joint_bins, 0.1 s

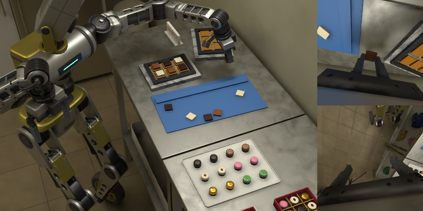R joints 149 60 -110 105 127 -113 48, 329 -289 315, 0 0 -100, 0 100 0, 110. L joints 64 75 -53 80 70 -91 53, 456 557 76, 16 20 -97, -79 61 0, 30. Torso joints 397. Base. Camera 1203 -876 1329, -45 57 -69, 81 59 -4

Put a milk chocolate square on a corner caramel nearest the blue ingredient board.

128 128 128 128 128 128 128 255 119 147 127 138 141 139 119 63 128 128 128 128
